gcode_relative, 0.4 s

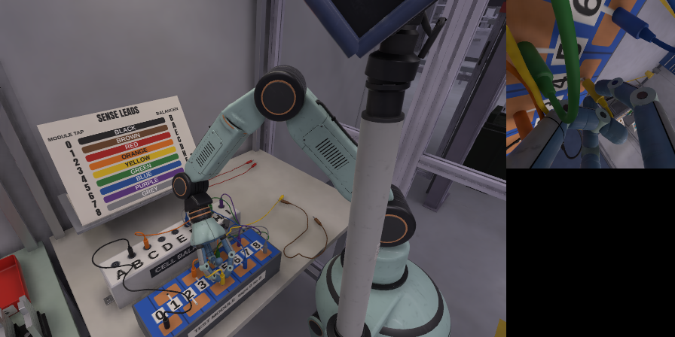R 211 316 119, -68 15 -72, -72 8 69, 21, tips 0 29 102, 13 7 146, -11 6 145. Base. Camera -166 573 742, 61 -58 -54, -68 -73 3

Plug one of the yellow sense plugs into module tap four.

G91 G1 X0.1 Y-0.1 Z-1.9 A0.0 B0.0 C0.0 S6.9
M100 (index) 6.7 2.8 1.8
M100 (middle) -7.8 2.9 1.3
